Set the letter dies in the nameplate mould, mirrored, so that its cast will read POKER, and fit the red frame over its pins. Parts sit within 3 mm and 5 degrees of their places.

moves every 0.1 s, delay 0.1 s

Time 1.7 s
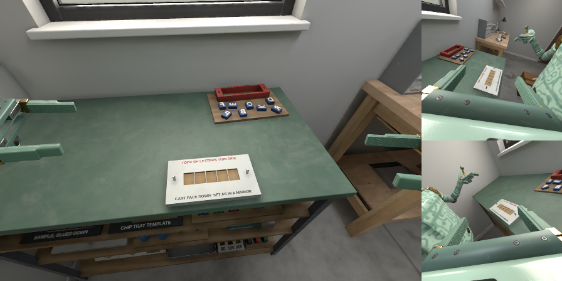C546 R570560298407521530535525590110e620590222 L433557314593521529529502404110e371579234

hold
B500498502
B499494507
B498489514
B496483521
L501499499 B495477528
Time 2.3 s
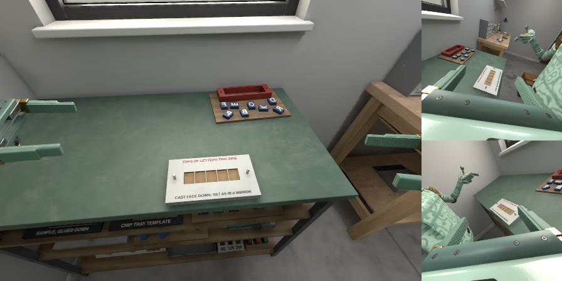C546 R570560298407521530535525590110e619590222 L433557314593521529529502404110e370579236

B495472534
B495467540
B494462545
B493459550
B492456554
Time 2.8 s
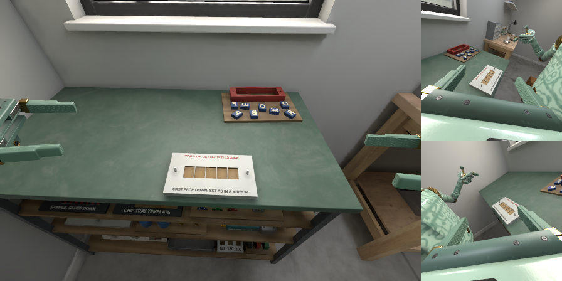C546 R570560298407521530535525590110e620590223 L433557314593521529529502404110e371579234

B492452558
B492450560
R501500500 B492448563
B492448563
B492447564
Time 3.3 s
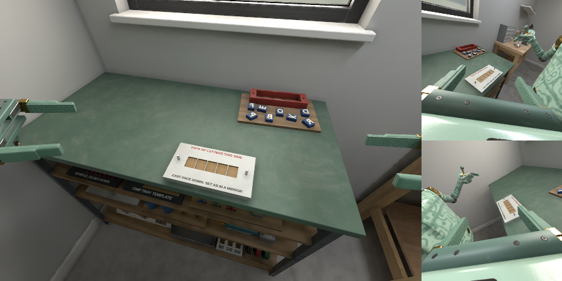C546 R570560298407521530535525590110e619590223 L433557314593521529529502404110e370579235

B492447564
B492449562
B492451559
B493453557
B493456554
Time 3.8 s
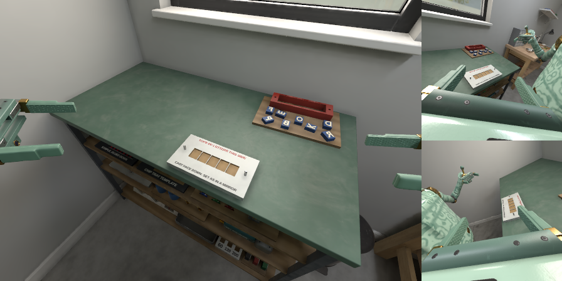C546 R570560298407521530535525590110e617590221 L433557314593521529530502404110e368579238

B493459550
B493463545
B494468539
B495473532
B496478527
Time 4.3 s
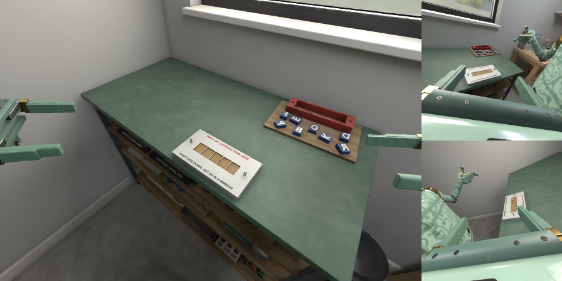C546 R570560298407521530535525590110e618590222 L433557314593521529530502404110e369579236

B497484520
B498489513
B499495506
hold
B500499501
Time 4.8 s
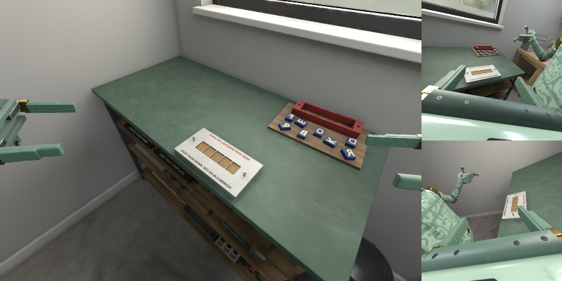C546 R570560298407521530535525590110e619589223 L433557314593521529529502404110e370579234

B500498503
B499497504
B499496504
B499495506
B499494507
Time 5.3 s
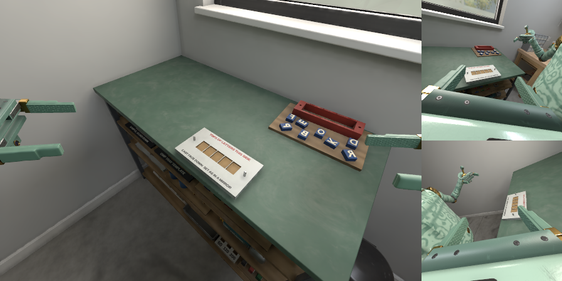C546 R570560298407521530535525590110e619590222 L433557314593521529529502404110e370579235

B499494508
B498493508
B498492509
B498491510
B498491511
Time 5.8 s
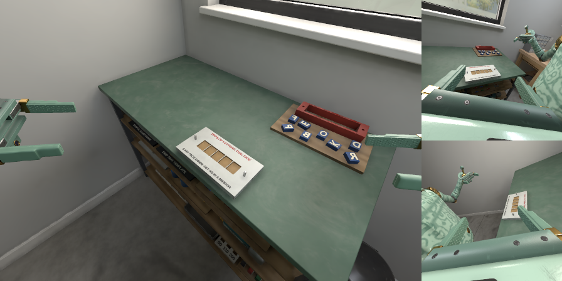C546 R570560298407521530535525590110e619590222 L433557314593521529529502404110e370579235

B498491512
B498491512
B498490513
B498489513
B498489513
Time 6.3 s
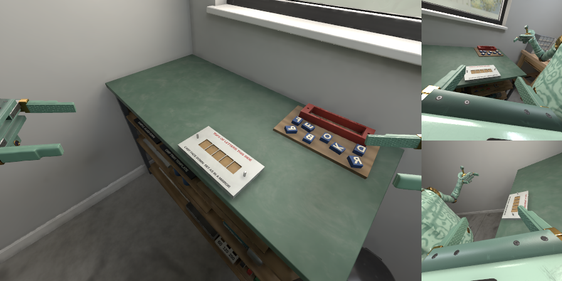C546 R570560298407521530535525590110e619590222 L433557314593521529529502404110e370579235

B498489513
B498489513
B498490513
B498490513
B498490512
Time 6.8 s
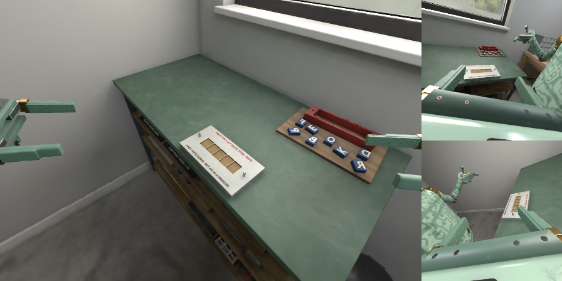C546 R570560298407521530535525590110e620590222 L433557314593521529529502404110e371579234

B498490512
B498490512
B498491511
B498492510
B498492510
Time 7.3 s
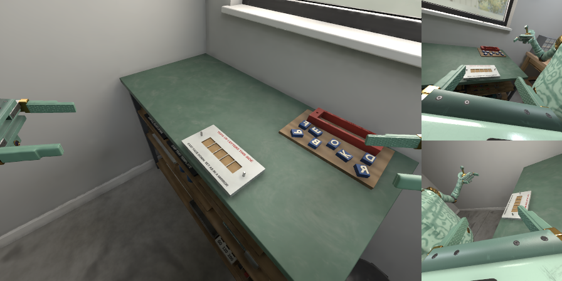C546 R570560298407521530535525590110e619590222 L433557314593521529529502404110e370579235

B499492509
B499493508
B499494507
B499495506
B499496505
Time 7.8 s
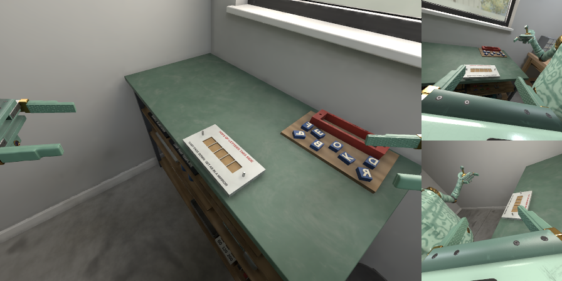C546 R570560298407521530535525590110e619590222 L433557314593521529529502404110e370579235

B499497504
hold
B500499501
hold
hold
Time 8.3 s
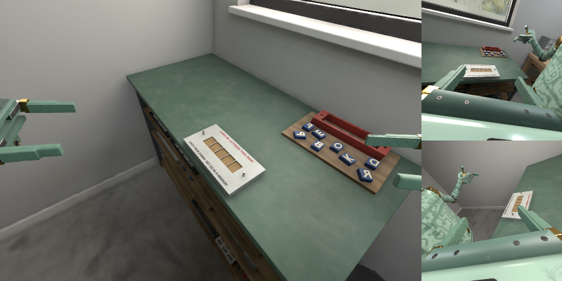C546 R570560298407521530535525590110e620590222 L433557314593521529529502404110e371579234

hold
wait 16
R500501500 L500501500
R500507500e503502498 L500507500e498504499
R500516501e505508496 L500516501e497511499
R500522501e503515496 L500523501499500500500e497518499
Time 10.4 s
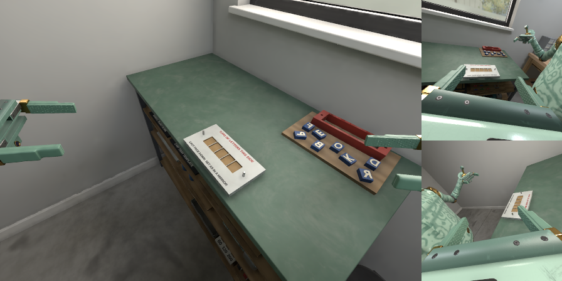C546 R570561298407521530535525590110e620589222 L433558314593521529529502404110e370578234

R500525501e501518497 L500525501e499521499
R500524500e500519497 L500524499e500522499
R500520498e500519499 L500520499e500522500
R500513498e501517501 L500512499501500500500e499519502
R500504499 L500503498
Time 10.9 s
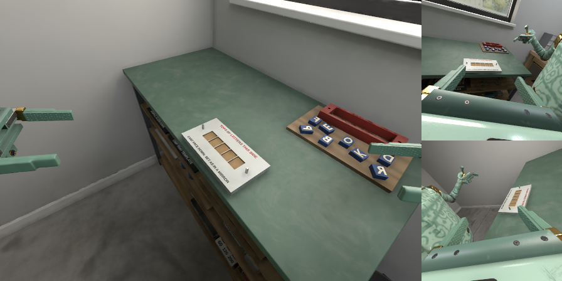C546 R570561294407521530535525590110e621587215 L433559309593521529530501404110e370577229

R500499499
hold
hold
L500501501
R499501504500501499460
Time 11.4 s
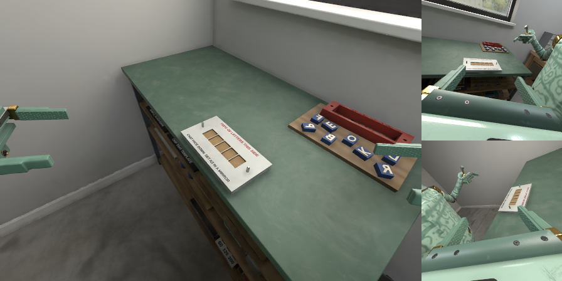C546 R570560292407521530535525590110e621586214 L433557308593521529530502404110e370577228

R498504513500503497500
R497507525500506494500
R496511539500509491500
R497514548499512488500
R500515553499513487500
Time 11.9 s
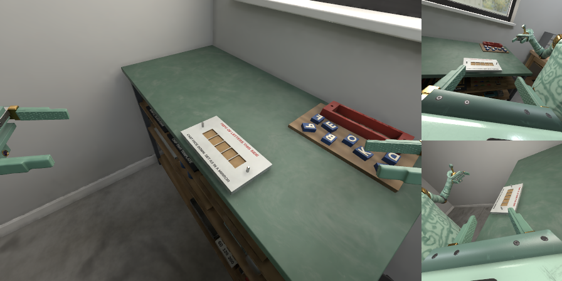C546 R569564305413531539546521586070e626580223 L433557308593521529530502404110e370577228

R504515553498513488500
R508516552497512488500
R512516552497512487500e511468534
R518515551497513487500e504476535
R522515549496513488500e497489536
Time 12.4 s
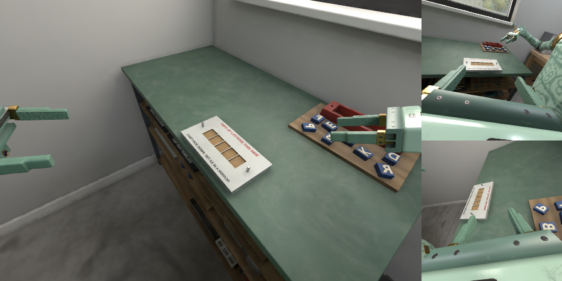C546 R572572333433552553567512573070e633564241 L433557308593521529530502404110e370577228

R526515547495513489500
R529516545494512489500
R533515543493512489500
R534514539493511490500
R534512534493510491500
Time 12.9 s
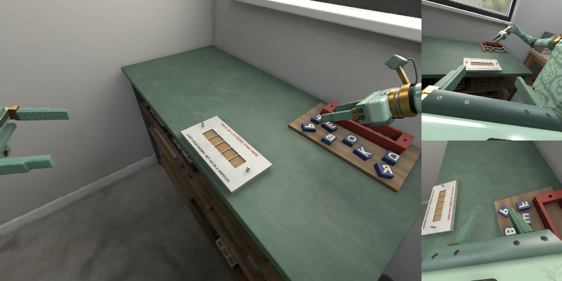C546 R585580355454568558581505558070e629564256 L433557308593521529530502404110e370577228

R531511528493509492500
R525508521495507494500
R518506514496505496500
R509504506498503497500
R503503501
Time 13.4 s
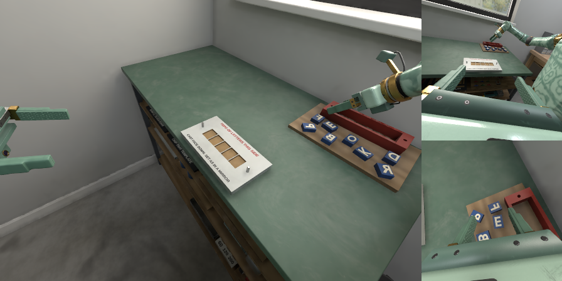C546 R600586368470578554588501547070e623562269 L433557308593521529530502404110e370577228

R500502500
R500501500
hold
hold
hold
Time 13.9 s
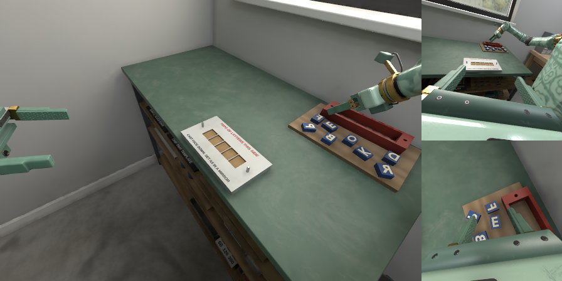C546 R601587369472579555589500546070e623562269 L433557308593521529530502404110e370577228

hold
R500510499500500501467
R500520498500501501500
R500525498
R500524499
R500520499
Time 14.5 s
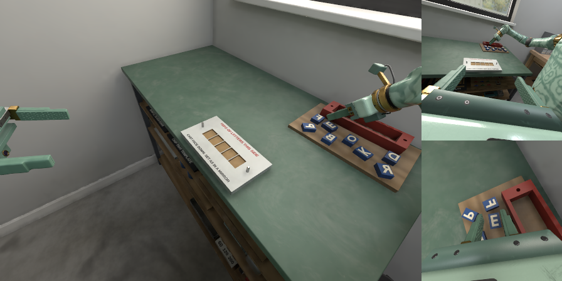C546 R601595368472579555589501545037e623565267 L433557308593521529530502404110e370577228

R500516499
R501512499
R501508500
R500505500
R500503500
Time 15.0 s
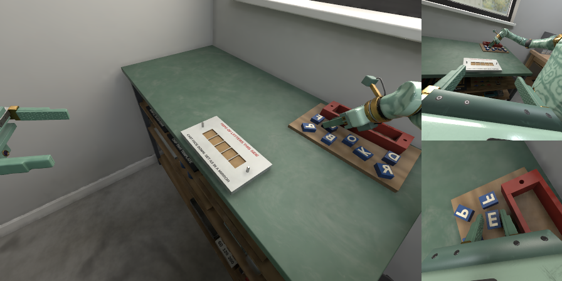C546 R601603368472579555589501545037e622568266 L433557308593521529530502404110e370577228

R500501499
hold
hold
R500499500500500500487
hold
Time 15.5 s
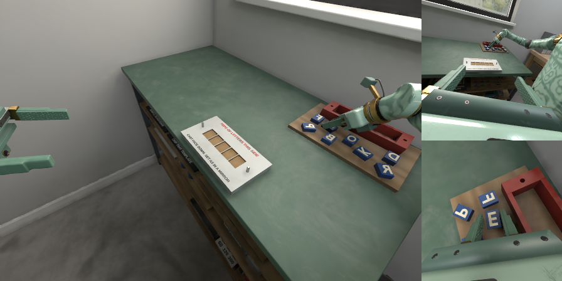C546 R601603368472579555589501545037e622568266 L433557308593521529530502404110e370577228

hold
hold
R500498500
R500492500
R499484499500499500500
R495477498500494500500
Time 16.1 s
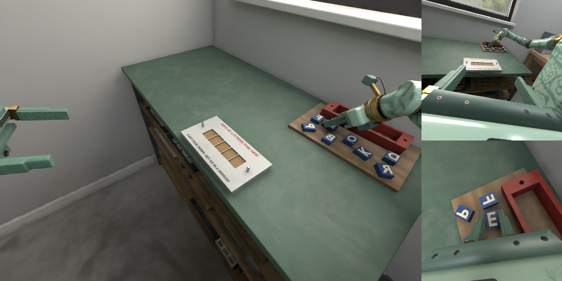C546 R601601368472579555589501545029e622568267 L433557308593521529530502404110e370577228

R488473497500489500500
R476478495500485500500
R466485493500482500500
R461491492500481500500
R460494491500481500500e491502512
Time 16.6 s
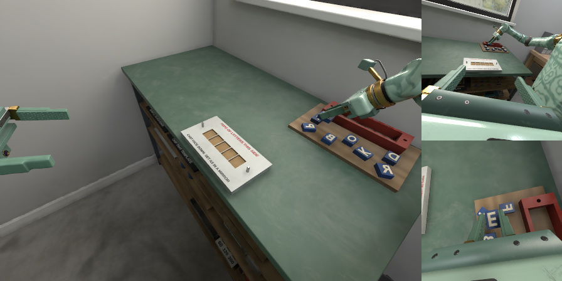C546 R589591366460579546576500565029e622563270 L433557308593521529530502404110e370577228

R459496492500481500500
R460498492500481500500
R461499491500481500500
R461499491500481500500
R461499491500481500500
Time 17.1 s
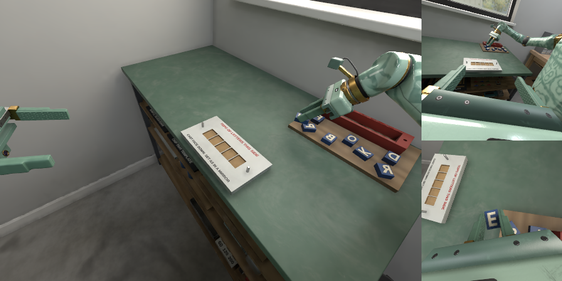C546 R565589361445579528545500589029e615564279 L433557308593521529530502404110e370577228

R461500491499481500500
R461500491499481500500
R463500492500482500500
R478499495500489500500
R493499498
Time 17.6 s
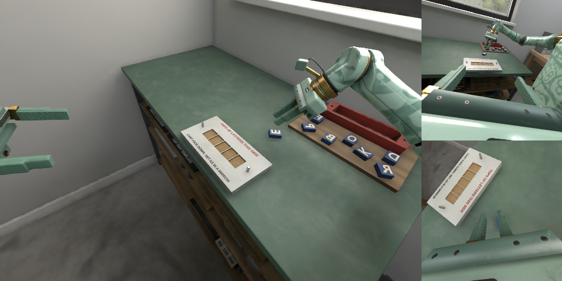C546 R547589357440579509516501599024e607562287 L433557308593521529530502404110e370577228

hold
R500499500500500500540
R500499501500506500540
R501499502500514500540
R502499502500518500527
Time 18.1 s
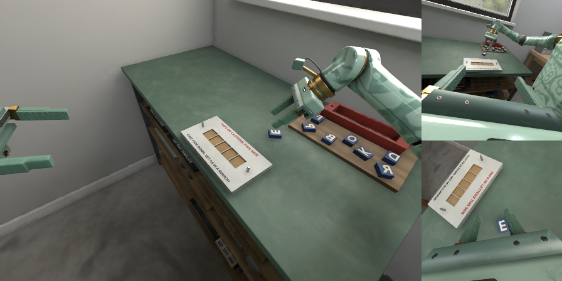C546 R547589358440579512521501598064e607562286 L433557308593521529530502404110e370577228

R502499503501519500500
R501500503500519500500
R501499503500519500500
R502499503500519500500
R502499503500519500500
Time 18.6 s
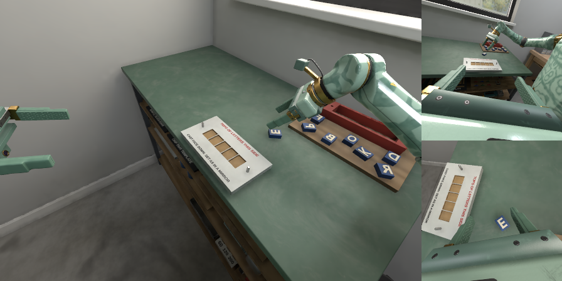C546 R548589360450580534557501582080e610567281 L433557308593521529530502404110e370577228

R502500502500519500500
R502500502500519500500
R502500502500518500500
R502499502500518500500
R502499502500519500500
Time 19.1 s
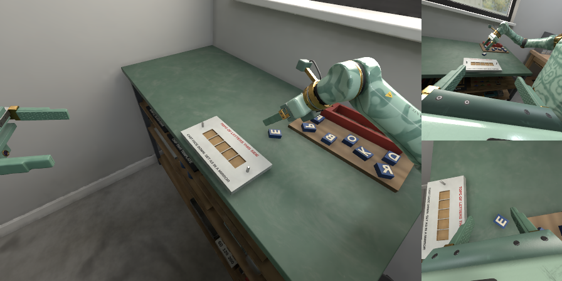C546 R549589361465580549581500558080e611568280 L433557308593521529530502404110e370577228

R502499502500519500500
R502499501500519500500
R503500501500519500500e499491505
R503500501500518500500e501484507
R503499501500518500500e501481508
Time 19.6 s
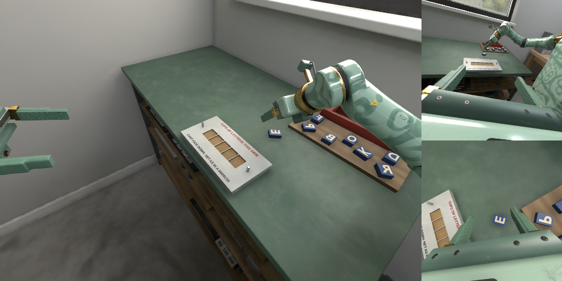C546 R550589362484580558597500526080e610565283 L433557308593521529530502404110e370577228

R503500500500519500500e499481509
R503499500500519500500e497480510
R503499500499519500500e494481511
R503500500499518501500
R502501500500512500500e496483508
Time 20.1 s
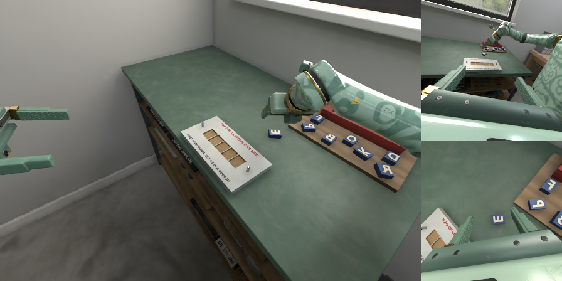C546 R552590363505580559600500491080e608556288 L433557308593521529530502404110e370577228

R500502500500505500500
R500502500e501493501
Re501494500
hold
hold
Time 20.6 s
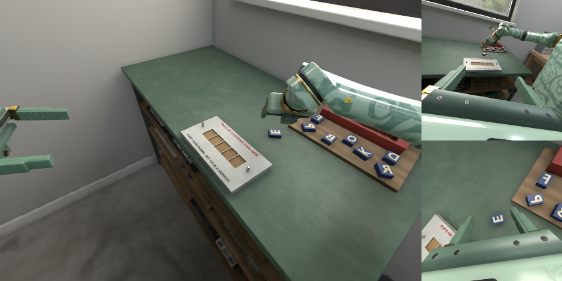C546 R552590363508580559599500487080e607552289 L433557308593521529529502404110e370577228

hold
R503510500500499500467e503500498
R506521500500498499500e505501496
R506525501e504502496
R504524501500499500500e502502498
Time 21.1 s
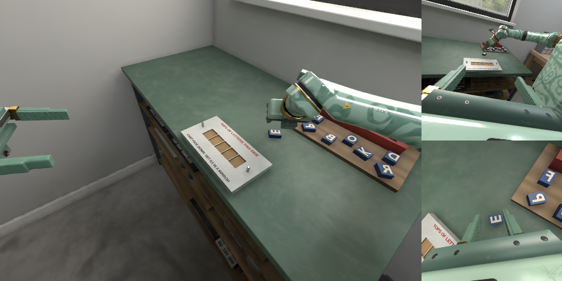C546 R554598363507580559599499489047e609552288 L433557308593521529530502404110e370577228

R502521500
R501516499
R500511499
R500508499
R500505500
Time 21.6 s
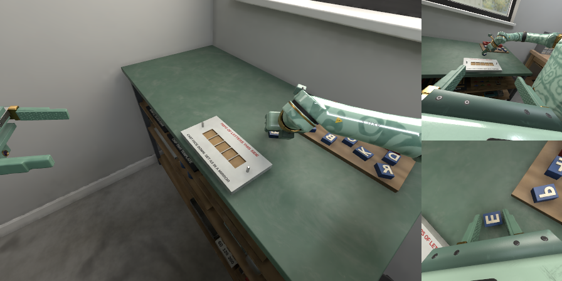C546 R554605363507580559599500489047e609554288 L433557308593521529530502404110e370577228

R500503500
hold
hold
R500499499500500500487
hold
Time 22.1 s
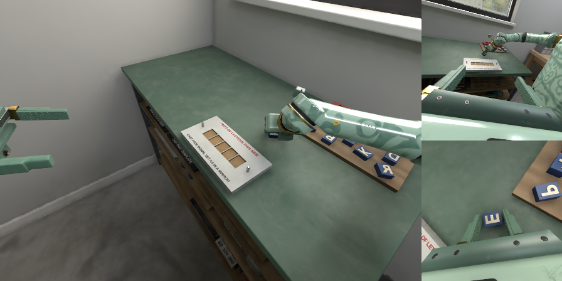C546 R554607363507580559599500489047e609555287 L433557308593521529530502404110e370577228

hold
R500500500
R500499500
R500492500
R499483499500498500500
R492474497500493500500
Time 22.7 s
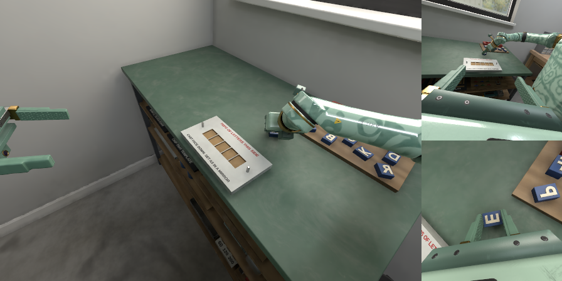C546 R554603363506580559600499490039e609553287 L433557308593521529530502404110e370577228

R482469495500487500500
R468473492500484500500
R457481489500482500500
R451489487500481500500
R450495486500481500500
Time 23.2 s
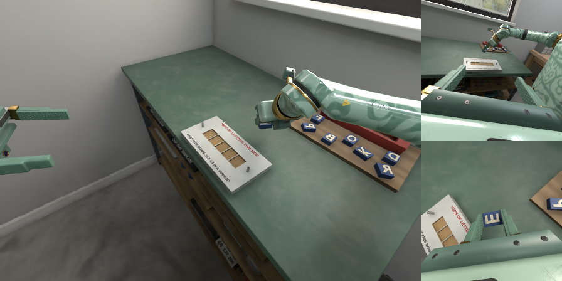C546 R539592359491580559599499516039e607549290 L433557308593521529530502404110e370577228

R450498485500481500500
R449500485500481501500
R452502486500482501500e479501512
R457503488500484500500
R467504490500487500500
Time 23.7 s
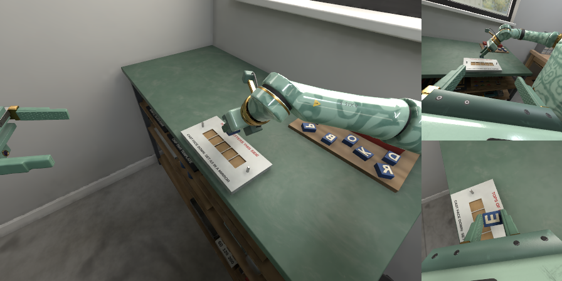C546 R510592351470581551586499550039e594550298 L433557308593521529530502404110e370577228

R477506492500491501500
R489506496
R497505499500499500500
R501503500
R501501500
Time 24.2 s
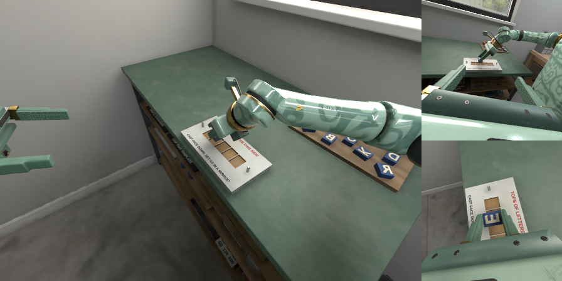C546 R504595350466580549582500557039e591552299 L433557308593521529530502404110e370577228

hold
R500500499
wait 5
R501499500
hold
hold
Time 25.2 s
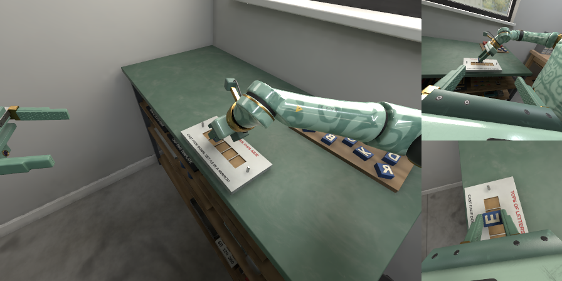C546 R504595350466580549582500557039e591552299 L433557308593521529530502404110e370577228

R500499499
hold
R500500500
R499502502
R498504503
R498504503
R498503503
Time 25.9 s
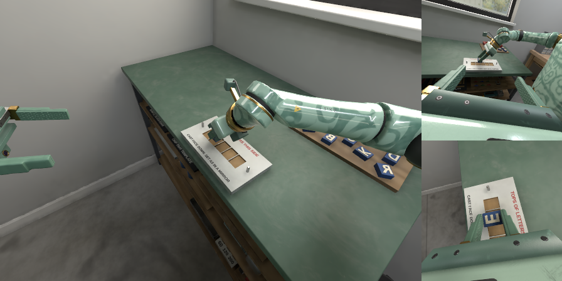C546 R504596350466581549582500557039e591553299 L433557308593521529530502404110e370577228

R498503503
R498504503
R499504503499500500500
R499504502
R500505500
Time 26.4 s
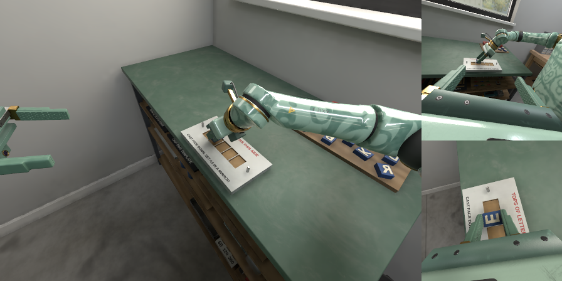C546 R503598352466581548582500557039e589554300 L433557308593521529530502404110e370577228

R500506499
R500505499
R500505500
R500504500
R500503500
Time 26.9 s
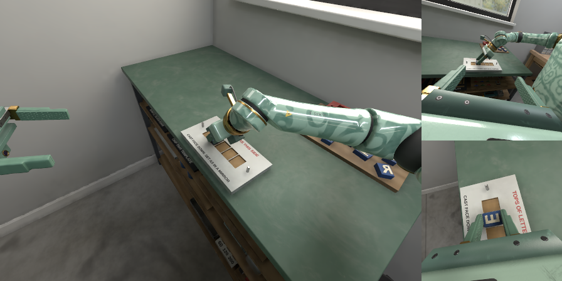C546 R503602352466581548582500557039e589556299 L433557308593521529530502404110e370577228

R500502499
hold
hold
hold
R501499500500500500510
R501499500500500500507
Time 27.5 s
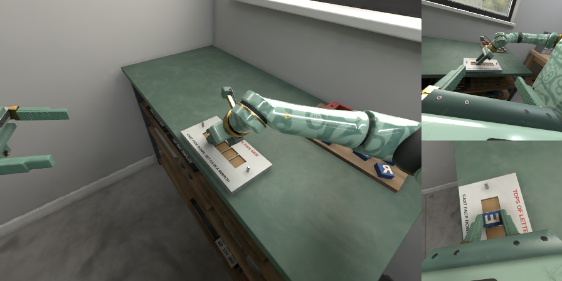C546 R503603352466581548582500557039e589556299 L433557308593521529530502404110e370577228

hold
hold
R500496499
R500489499500501500500
R507482501500504500500
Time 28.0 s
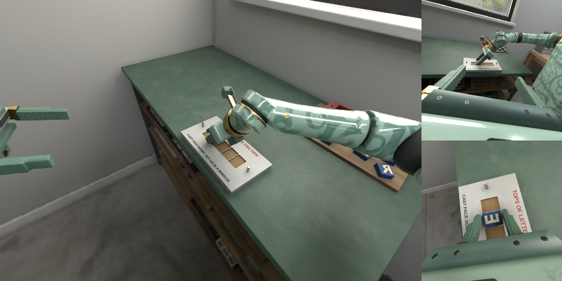C546 R503601352466581548582500557046e589555299 L433557308593521529530502404110e370577228

R520476504501508500500
R534477506501511501510
R545483508500512501500
R552490510500513500500
R555495511500514500500
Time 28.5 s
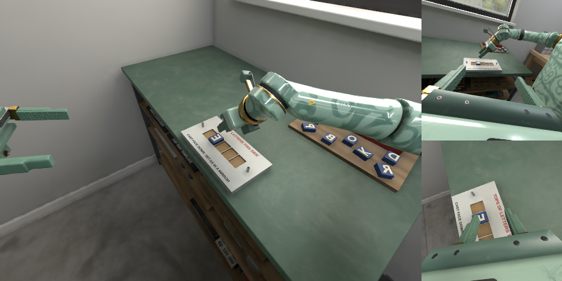C546 R519591355474580554591501542056e600550295 L433557308593521529530502404110e370577228

R556498510500514500500
R555499510500514499500
R554500510501514499500
R555500510501514500500
R556500509500514500500
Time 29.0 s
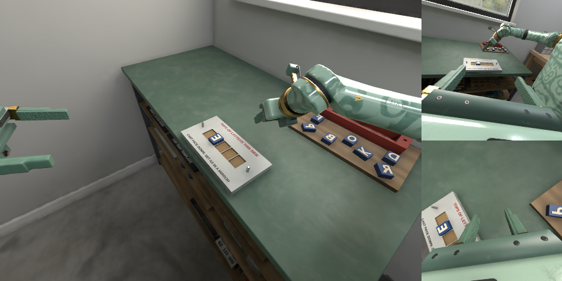C546 R545591361488580559598500520056e611549286 L433557308593521529530502404110e370577228

R555500510500514500500e517495483
R553502510501514500500
R549503508501512499500
R542504506500510499500
R532504505500508500500
